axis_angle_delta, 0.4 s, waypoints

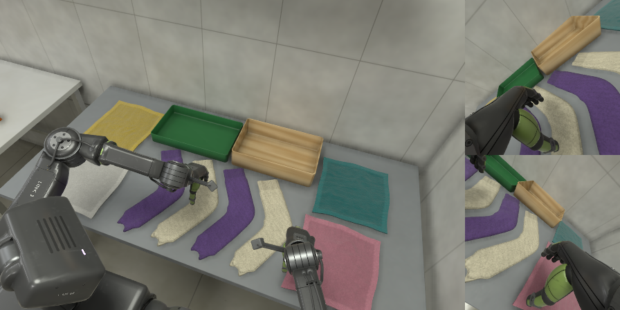R 362 -410 122, 0 0 -100, 100 2 0, 84, tips 15 -3 124, 21 95 126, 4 97 125, -12 97 122, -28 98 106. L 481 -81 123, 0 0 -100, -100 1 0, 84, tips 15 3 124, 21 -95 126, 4 -97 125, -13 -97 122, -28 -98 106. Base. Camera -68 -357 972, 64 19 -74, 32 -95 3

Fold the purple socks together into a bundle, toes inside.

right position: 6.0 4.0 -0.1; rotation: 0.00 0.04 1.00 4.8; gripper: 5.9; thumb: 0.0 1.8 0.0; index: 0.0 -1.1 0.0; middle: 0.0 -1.0 0.0; ring: 0.0 -1.3 0.0; little: 0.0 -1.2 0.4
left position: -1.7 -1.4 -0.2; rotation: 0.03 0.01 -1.00 4.2; gripper: 6.2; thumb: 0.0 -1.9 0.0; index: 0.0 1.2 0.0; middle: 0.0 1.0 0.0; ring: 0.0 1.3 0.0; little: 0.1 1.1 0.3
base: 0.0 0.0 0.0
